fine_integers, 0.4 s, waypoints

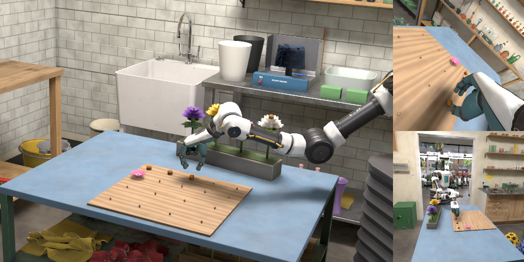R 633 -415 959, 4 -2 -100, 85 -53 5, 28, tips 15 25 125, 24 68 125, 6 68 126, -10 40 66, -22 39 59. Base. Camera 1245 1324 1702, -32 -89 -32, -95 32 6
63286,-41544,95910,27134,14999,422,2824,1512,2511,12479,2364,6838,12524,613,6832,12567,-995,4020,6572,-2172,3925,5920,0,0,0

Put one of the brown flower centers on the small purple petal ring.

63111,-41518,93221,27134,14998,416,2850,1526,2488,12482,2359,6856,12596,611,6852,12574,-1014,4036,6566,-2147,3936,5903,-11,-3,-1
